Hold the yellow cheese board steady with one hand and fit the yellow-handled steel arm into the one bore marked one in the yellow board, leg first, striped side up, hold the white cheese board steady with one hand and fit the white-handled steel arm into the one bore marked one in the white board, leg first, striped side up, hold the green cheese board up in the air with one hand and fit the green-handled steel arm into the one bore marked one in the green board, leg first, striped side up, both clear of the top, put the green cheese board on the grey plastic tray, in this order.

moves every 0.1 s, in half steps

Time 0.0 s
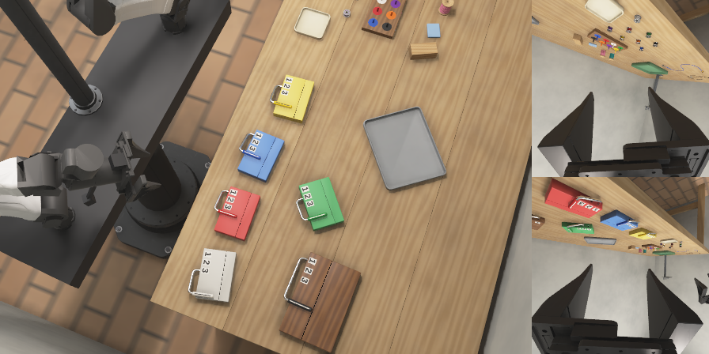C571 R425794359583543536463494593075 L481793491585552508472530591075

R500500500500500500460 L500500500500500500460
R504494502500500502460 L502502496496500500460
R512486506502500502470 L506506490492500502460
R526470512504502504500 L510512480484498506467
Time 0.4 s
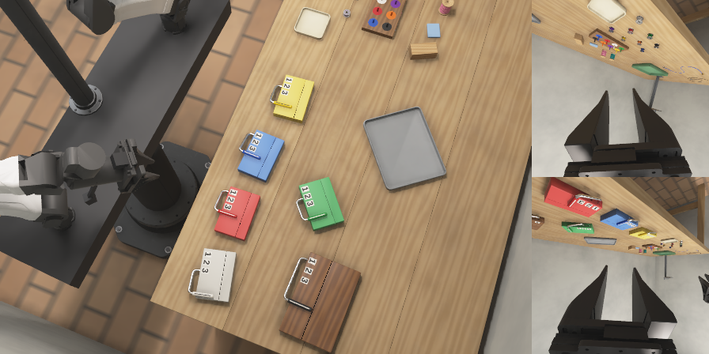C571 R426793360582544536463493593034 L482793490584553507472533590022

R540458519504502508500 L516518468476498510500
R558446529506502510500 L519524456468498512500
R577444537508504512500 L523530446462496517500
R597452545508504516500 L525534434456492523500
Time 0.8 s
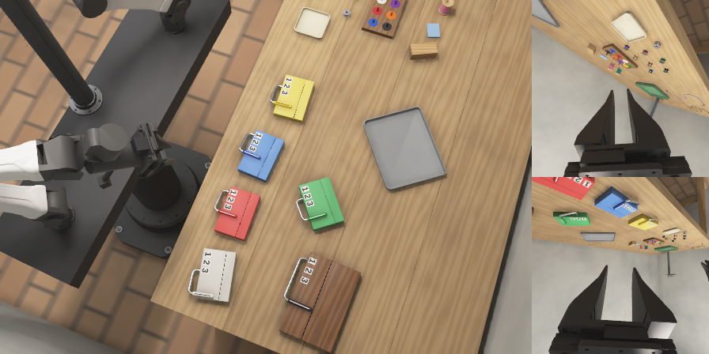C571 R440782366580546538465486593034 L486798481579561495466550580018

R613460554508504518500 L525538422454490529500
R625480562508506520500 L519544414454488533500
R631500568506506522500 L513548410459486537500
R629526570506506522500 L507548410465484537500
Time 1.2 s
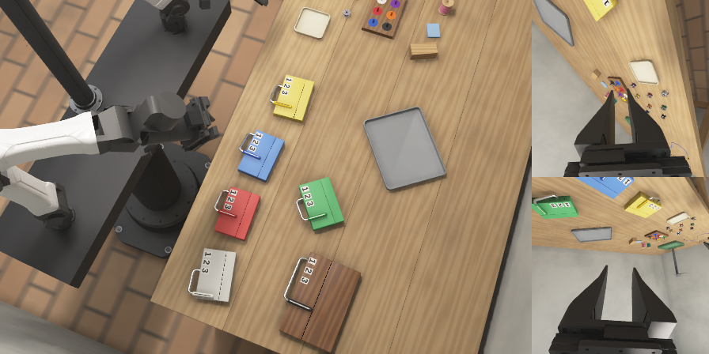C571 R465777379576552539469476592034 L490806464565574480448562559018

R625546572506506522500 L505548410469484538500
R615568570504506522500 L497550412475482538500
R611582572504506520500 L491552412479482540500
R601598571504506520500 L483554414485480538500
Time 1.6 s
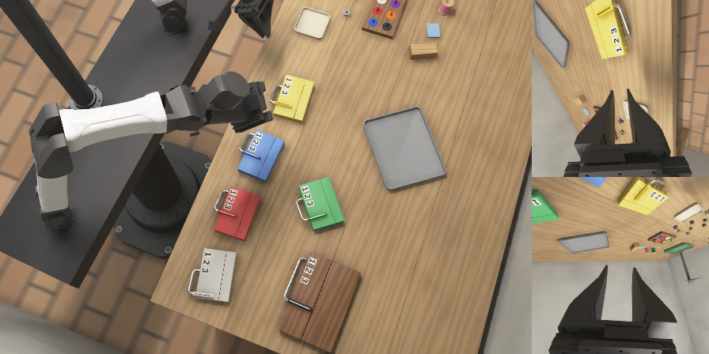C571 R489788393572558539475469592034 L489814446547584472427554542018

R591612571504506520500 L479556416491480538500
R579618565504506520500 L473556422494480534500
R561618557502506518500 L471552432498480530500
R545608547500504516500 L471546446500482524500
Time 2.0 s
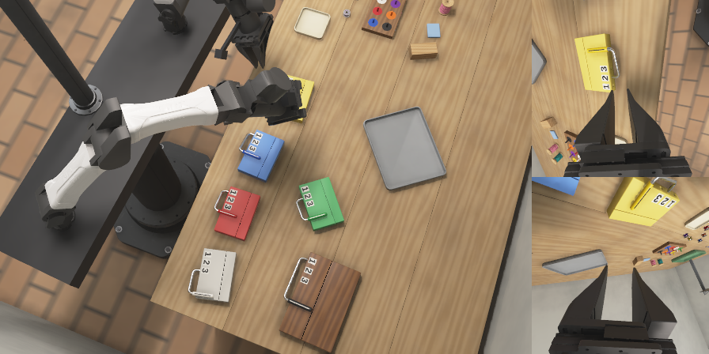C571 R505808405568562539482463591034 L484824432531592474412538530018

R531598536500504514500 L475538458502486520500
R522576526500502512500 L480530468502490514500
R512558518500502510500 L486522478502492508500
R508534512 L492512486502494504500
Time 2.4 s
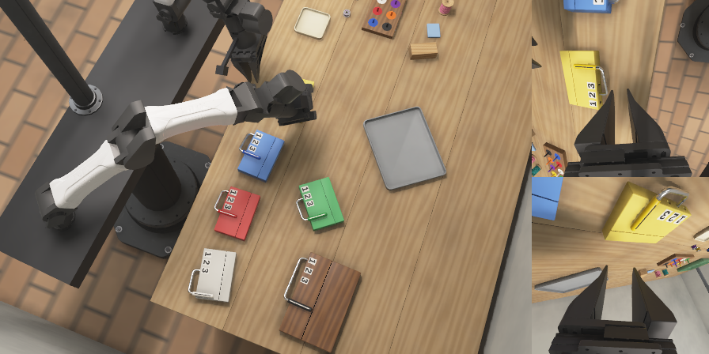C571 R510821410565566538485462591034 L480830426524594477408529524018

hold
hold
hold
R496530496 L524510494
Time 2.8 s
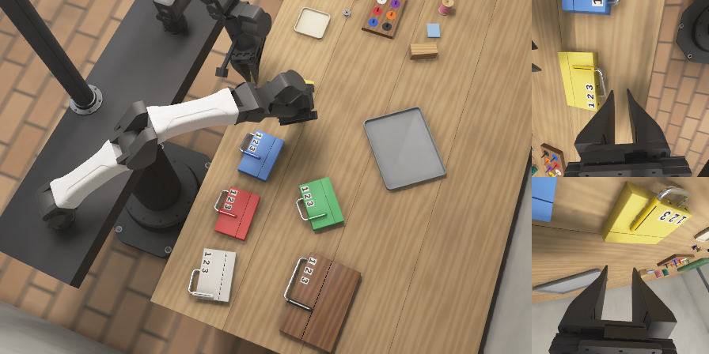C571 R510821410565565538485461591034 L480830426524595478407529524018

R498550492500502506500 L546518487500502500500
R498560496 L556524481502504500500
R498558496500500504500 L552524483
R500546496 L534528486502502500500
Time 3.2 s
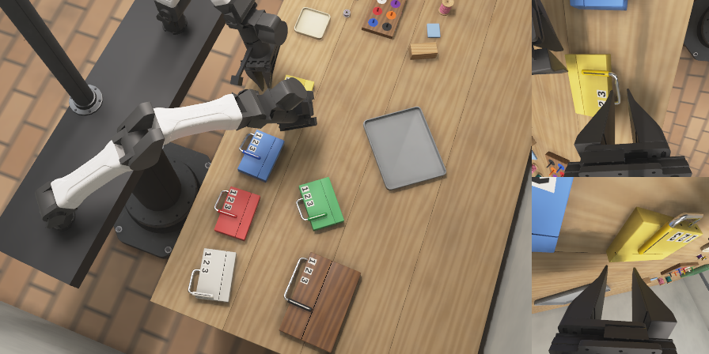C571 R510831410564567538486461591034 L490835422523595479408528526018

R500536496 L516532490
R500526496 L508532494
R498524496500500502500 L508528494500500500500
R496526494500500504500 L506522494
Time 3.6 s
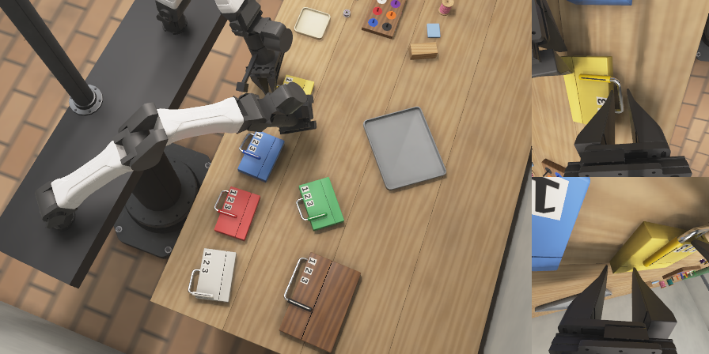C571 R510834410564567539486461591034 L491840421523595479408528526018

R488536490496500508500 L504518496
R462580475486500522500 L502512498
R437622459478502534500 L502508498
R431628457479500536500
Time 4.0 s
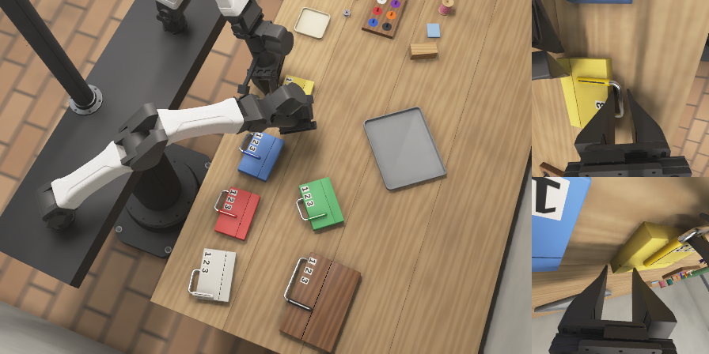C571 R510835410563567539486461591035 L492842421522595479408528526018

R431628455
R431628457477502536500
hold
hold
R433626455475502538487 L500502498500500500482
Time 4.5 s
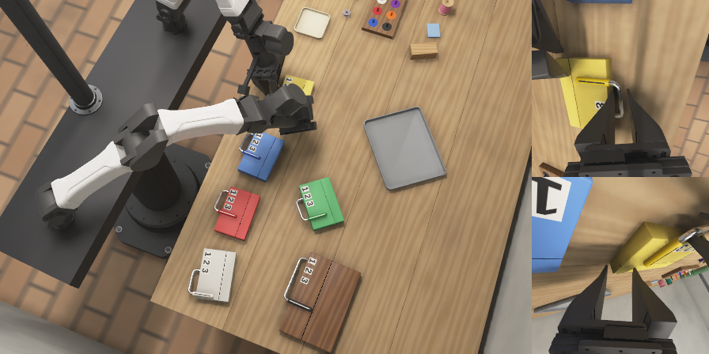C571 R510835410563567540486460590035 L492842421522595479408528526018

hold
hold
hold
hold
L478508506502500508500
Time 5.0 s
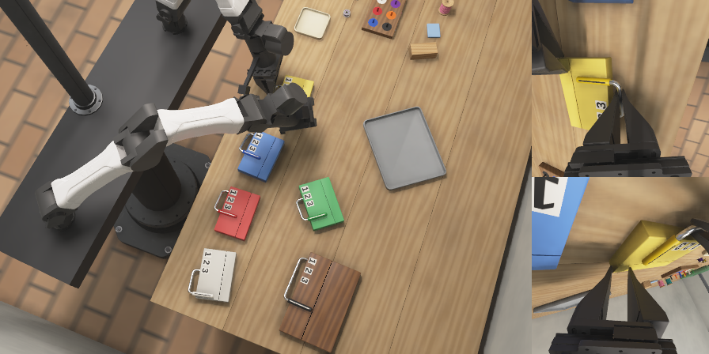C571 R510835410563567540486460590022 L492842421522595479407528526005

L456510513502500514500
L434510519500500516500
L424510523496500514500
L434504519494500508500
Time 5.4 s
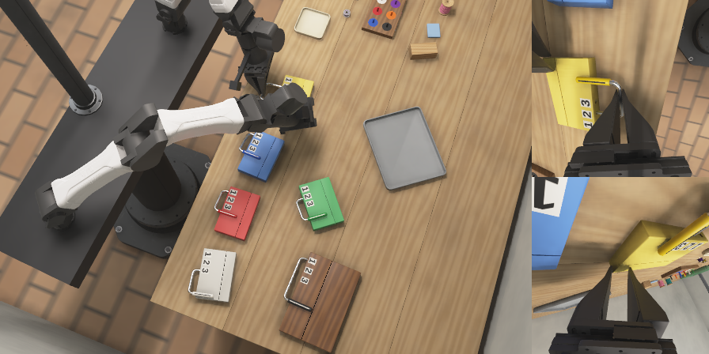C571 R510835410563567540486460590022 L484842423520595476406526524005

L448498513492500502500
L468496508494500502500
hold
L494498498
hold
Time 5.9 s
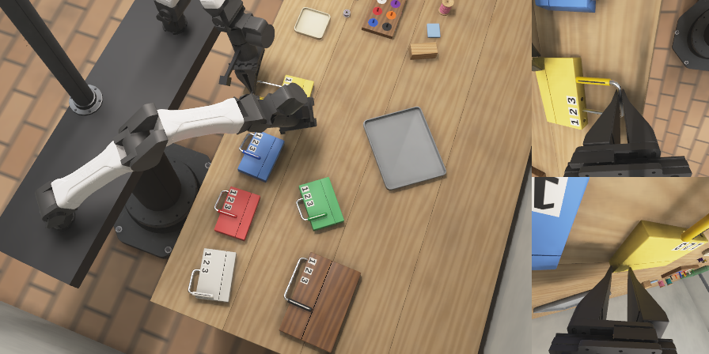C571 R510835410563567540486460590022 L479842424520594474406526523005

L494498500
L478498506500500504500
L464496513500500508500
L468496516498500506500
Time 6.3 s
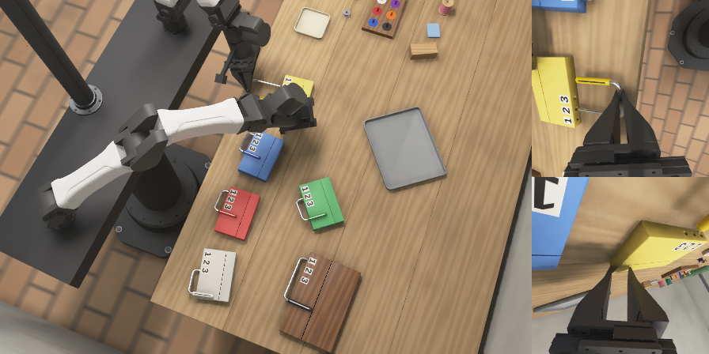C571 R510835410563567540486460590022 L475841426517595474406523523005

L484494516498500500500
L500494520
L510494524498500498500
L518498516
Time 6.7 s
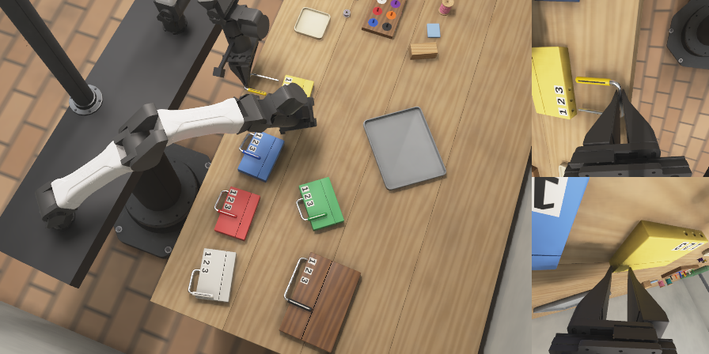C571 R510835410563567540486460590022 L475841430518595474406524523005

L520498502
L516498494
hold
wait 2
L510494496496500496500
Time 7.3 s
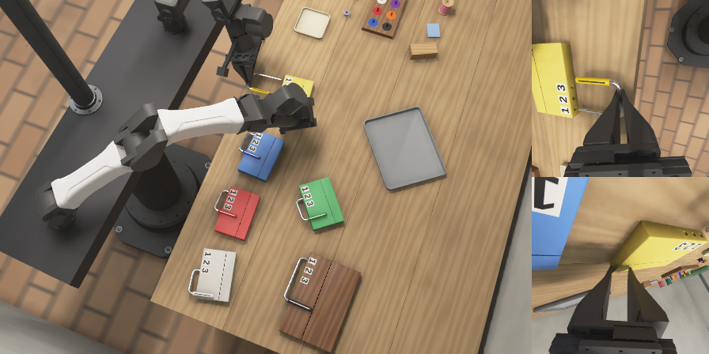C571 R510835410563567540486460590022 L477841430517595474406523523005

L514492496
L516492494
L514492494
L512496494498502496500
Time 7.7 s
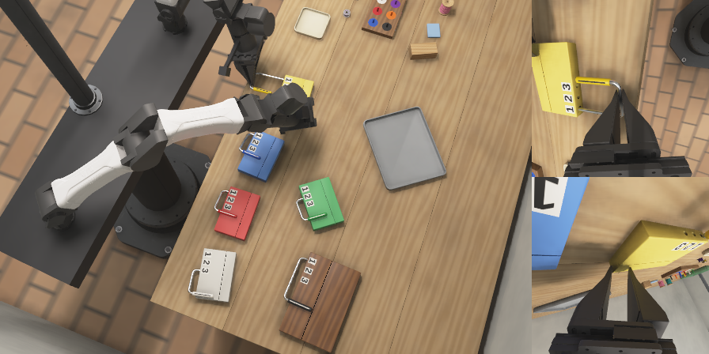C571 R510835410563567540486460590022 L479840430518595473406525523005

L512498494496500494500
L516500494496500492500
L520498492496500492500
L526490490496500490500
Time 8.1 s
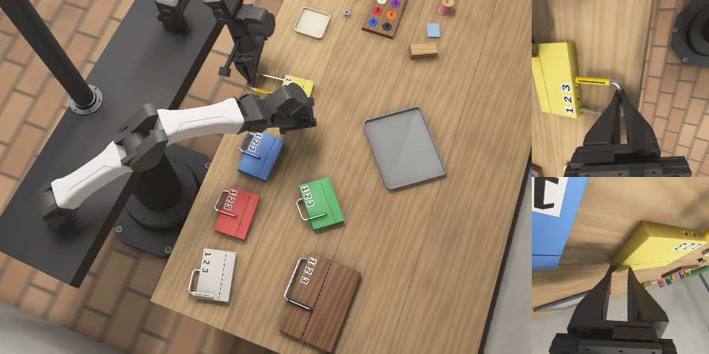C571 R510835410563567540486460590022 L479841430519594473406526523005

L530482490494500488500
L526482490
L522484490496500490500
hold
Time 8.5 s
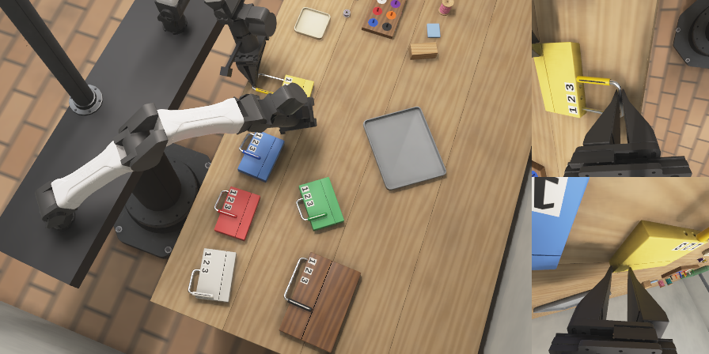C571 R510835410563567540486460590022 L480841429520594472406527523005

hold
L516492496496500490500
L512498498
L520496492496502490500
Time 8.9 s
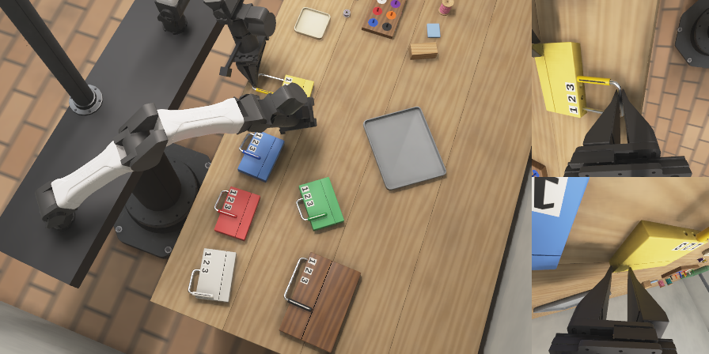C571 R510835410563567540486460590022 L481841430522593472407529523005

L534492488496502490500
L550490481
L562488477494502490500
L568488475
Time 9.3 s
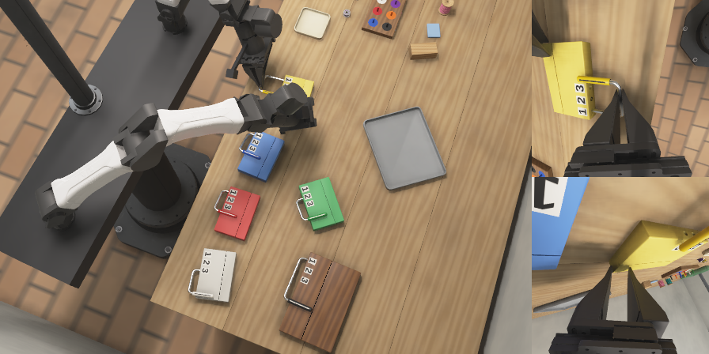C571 R510835410563567540486460590022 L486841428523593471407530523005

L566488475
L558490477500502492500
L544492477502504490500
L532494486
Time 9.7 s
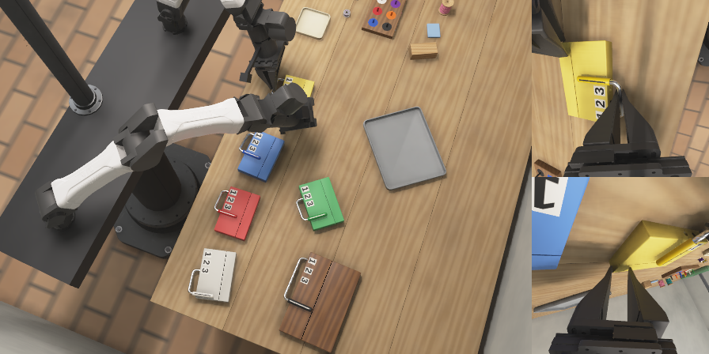C571 R510835410563567539486460591022 L494841425523593472408530524005

L522492488
L520492488498502492500
hold
hold
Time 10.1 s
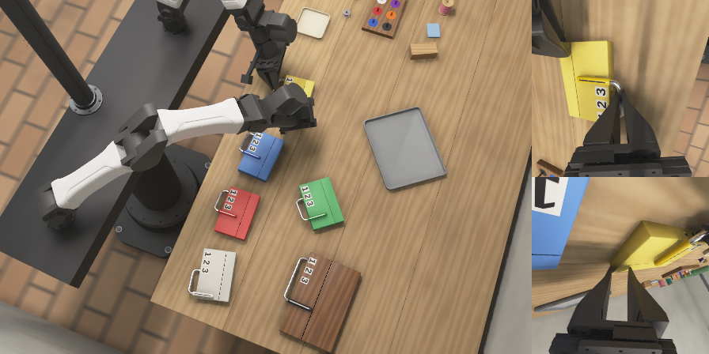C571 R510835410563567539486460591022 L494842425523594474408530524005

L520490490496502492513
hold
L518492488
hold
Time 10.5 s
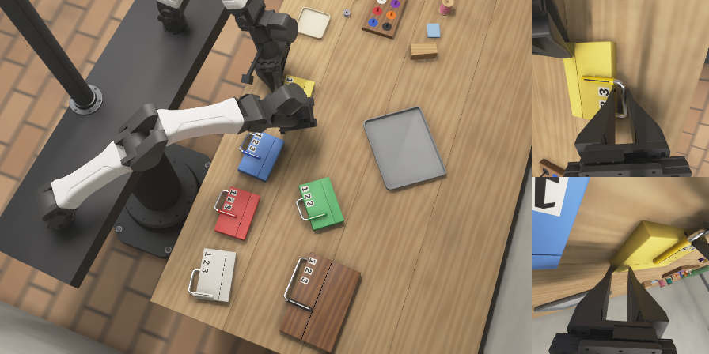C571 R510835410563567539486460591022 L495841425524593473408531525018

hold
hold
R466558476488502518505 L510486498498500496500
R496494492498500504500 L506480502
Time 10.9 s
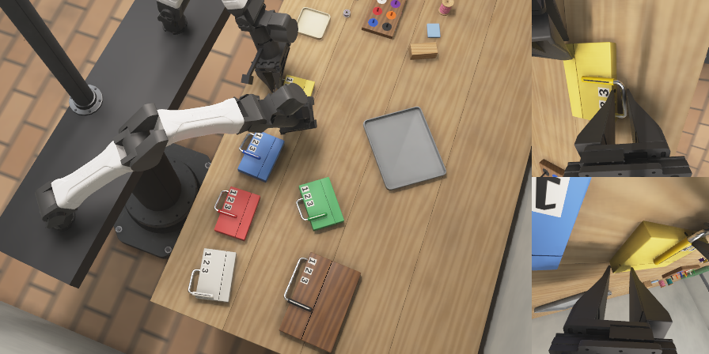C571 R510834410564566539486460590027 L495841425524593473408531524018

R502472494500500500500 L502470504498500498500
R500462492 L500464504498502498500
R498458478498504504500 L500458498500506496500
R503444464502508502500 L500456486502512494500
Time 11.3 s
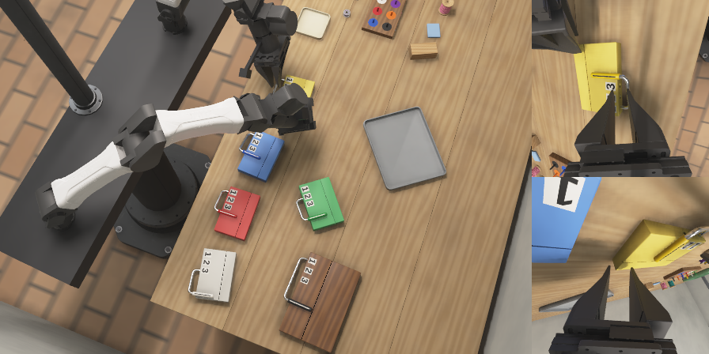C571 R509831407561569538488460591027 L495834425525593472409532527018

R511436444506512500500 L508458474506518492500
R511440424506516500500 L513460460508528490500
R507458400506520504500 L521464440510536486500
R498476384508524510500 L527472420510542484500
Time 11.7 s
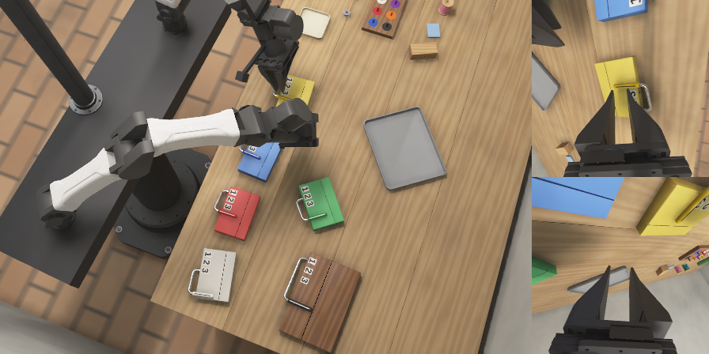C571 R511821390565568533499457590027 L498826416527592472419537546018

R490490370510530512500 L527482398512548480500
R480494362510532512500 L524490384512552478500
R470492358512534512500 L516496376512554476500
R464490361514534510500 L508502372512554476500
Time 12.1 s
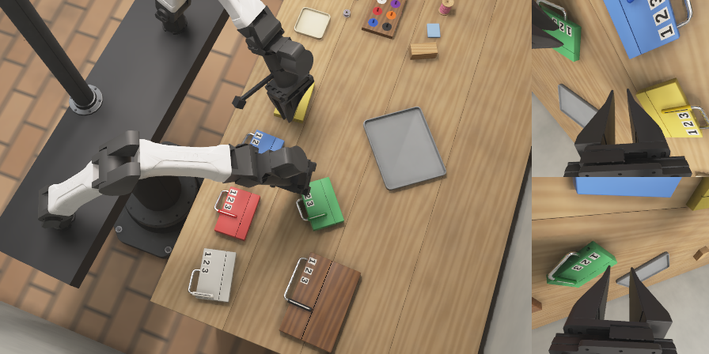C571 R507821363565572524523452584027 L502824393531590468447544573018

R456490365514536508500 L496506372512552476500
R446494367514536508500 L488510368510550476500
R434498371514538510500 L476512370508548476500
R424500377516538510500 L468516372508546476500
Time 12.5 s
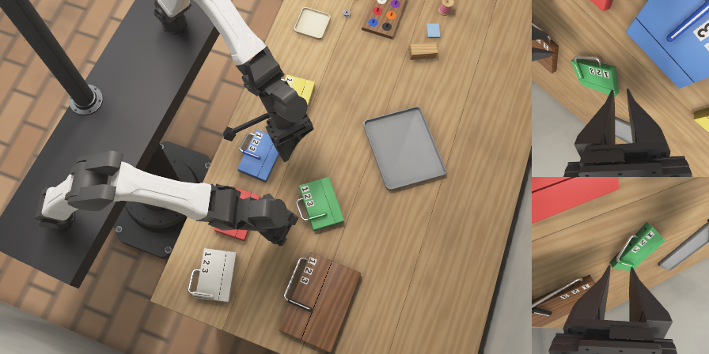C571 R495821336565575514547447571027 L500825368534586463482545587018

R414502383516538508500 L458516375508546476500
R406504391516540506500 L450518377508546476500
R397508399518542506500 L440520383506546476500
R389510410518542506500 L432524389506544476500
